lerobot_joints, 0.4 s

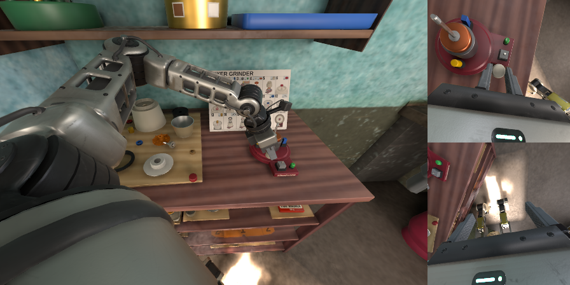R joints 119 41 -94 109 -64 97 -111, 377 -145 257, 0 0 -100, 0 -100 0, 110. L joints 106 50 -115 114 -96 46 21, 476 135 96, 35 -35 -87, -70 -71 0, 28. Torso joints 371. Head 42 42. Camera 103 56 431, 56 50 -66, 66 -75 0
{"right_j1.pos": 119.5, "right_j2.pos": 41.4, "right_j3.pos": -93.9, "right_j4.pos": 109.1, "right_j5.pos": -63.9, "right_j6.pos": 97.4, "right_j7.pos": -111.2, "right_grip.pos": 100, "left_j1.pos": 105.8, "left_j2.pos": 50.4, "left_j3.pos": -114.7, "left_j4.pos": 113.7, "left_j5.pos": -96.2, "left_j6.pos": 46.4, "left_j7.pos": 21.4, "left_grip.pos": 25, "t1.pos": 371.0, "pan.pos": 41.5, "tilt.pos": 41.5}

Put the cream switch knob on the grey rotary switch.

{"right_j1.pos": 119.1, "right_j2.pos": 41.5, "right_j3.pos": -94.2, "right_j4.pos": 109.6, "right_j5.pos": -64.4, "right_j6.pos": 96.8, "right_j7.pos": -111.1, "right_grip.pos": 100, "left_j1.pos": 102.4, "left_j2.pos": 41.4, "left_j3.pos": -113.4, "left_j4.pos": 106.2, "left_j5.pos": -96.6, "left_j6.pos": 44.2, "left_j7.pos": 22.7, "left_grip.pos": 0, "t1.pos": 375.5, "pan.pos": 41.4, "tilt.pos": 41.6}
